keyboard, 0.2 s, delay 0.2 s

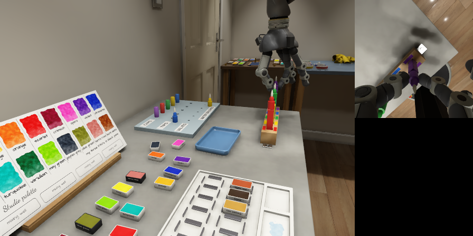R 324 178 800, 5 100 1, 95 -5 30, 12, tips 0 -19 175, 30 94 176, 0 17 178, -30 97 176. Base. Camera 302, -1 34 94, 100 4 0

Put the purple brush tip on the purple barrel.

> d1 e23 x12
